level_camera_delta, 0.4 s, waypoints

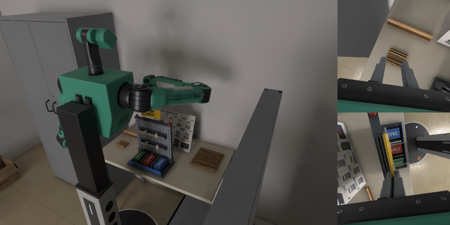R -151 712 1350, -3 98 -18, -49 -17 -86, 3. L -444 919 1548, 0 89 45, 96 13 -25, 32. Base. Camera 1149, -2 48 88, 100 4 0

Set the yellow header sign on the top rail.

R506507510500500500497 L500500500500500500500 B500500500
